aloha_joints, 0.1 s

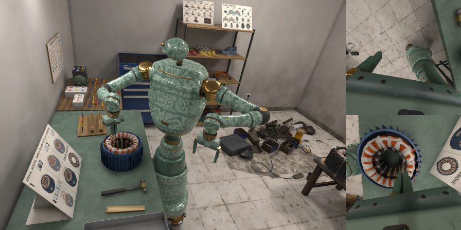R joints 66 33 -61 103 119 -135 38, 458 -163 1020, 0 -1 -100, 95 -30 0, 3. L joints 64 81 -64 128 119 -109 81, 338 358 1040, -1 0 -100, 0 -100 0, 110. Torso joints 400. Base. Camera 1245 585 1772, -78 -38 -49, -49 86 11
[1.113, 1.416, -1.116, 2.235, 2.079, -1.897, 1.412, 1.00, 1.144, 0.579, -1.069, 1.792, 2.073, -2.361, 0.670, 0.03, 0.400, 0.000, 0.000, 0.000]

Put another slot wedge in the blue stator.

[1.111, 1.415, -1.118, 2.233, 2.076, -1.894, 1.410, 1.00, 1.070, 0.558, -1.027, 1.774, 1.995, -2.358, 0.630, 0.00, 0.401, 0.000, 0.000, 0.000]
